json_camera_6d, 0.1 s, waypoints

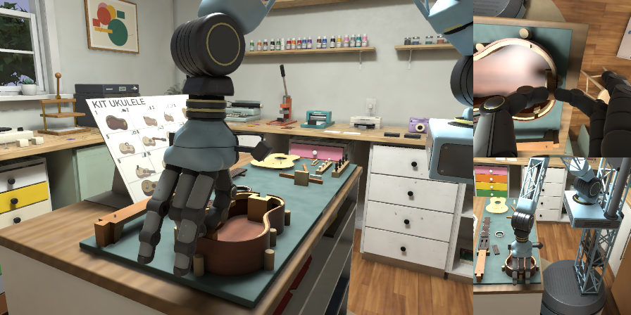R -51 116 522, -3 98 18, -47 14 -87, 8, tips 0 -18 158, 30 96 176, 0 13 160, -30 96 176. Base. Camera 307, 1 -98 -22
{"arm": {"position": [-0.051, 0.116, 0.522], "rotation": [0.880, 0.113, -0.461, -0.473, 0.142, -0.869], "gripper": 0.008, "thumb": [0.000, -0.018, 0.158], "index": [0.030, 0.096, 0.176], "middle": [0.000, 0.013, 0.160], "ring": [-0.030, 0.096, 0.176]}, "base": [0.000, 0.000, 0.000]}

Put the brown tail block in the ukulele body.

{"arm": {"position": [-0.051, 0.119, 0.523], "rotation": [0.880, 0.113, -0.461, -0.473, 0.142, -0.869], "gripper": 0.000, "thumb": [0.000, -0.014, 0.156], "index": [0.030, 0.096, 0.175], "middle": [0.000, 0.006, 0.156], "ring": [-0.030, 0.096, 0.176]}, "base": [0.000, 0.000, 0.000]}
